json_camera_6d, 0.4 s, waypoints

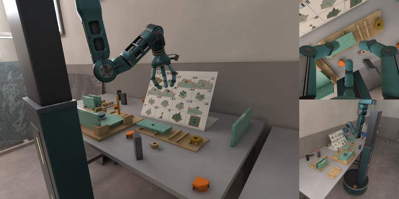R 77 -70 839, 21 97 9, -13 12 -98, 45, tips 0 -31 153, 27 15 152, -27 15 153. Base. Camera 383, -7 -96 -26
{"arm": {"position": [0.077, -0.070, 0.839], "rotation": [0.969, -0.199, -0.148, -0.126, 0.119, -0.985], "gripper": 0.045, "thumb": [0.000, -0.031, 0.153], "index": [0.027, 0.015, 0.152], "middle": [-0.027, 0.015, 0.153]}, "base": [0.000, 0.000, 0.000]}

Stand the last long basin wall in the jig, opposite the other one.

{"arm": {"position": [0.198, -0.069, 0.799], "rotation": [0.838, -0.066, -0.541, -0.517, 0.220, -0.827], "gripper": 0.045, "thumb": [0.000, -0.031, 0.153], "index": [0.026, 0.015, 0.152], "middle": [-0.027, 0.015, 0.153]}, "base": [0.000, 0.000, 0.000]}
